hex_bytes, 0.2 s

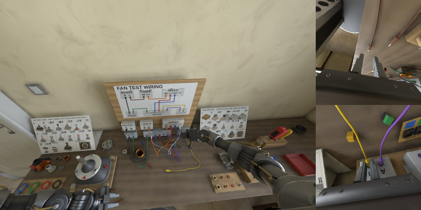R 240 800 507, -4 84 54, -100 0 -8, 11. L -236 800 85, 56 82 12, -21 0 98, 28. Base. Camera 864, 0 67 75, 100 0 0

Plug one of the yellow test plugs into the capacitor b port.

78F7FD848800800800FF2800800800800800800BF47FB8007FE
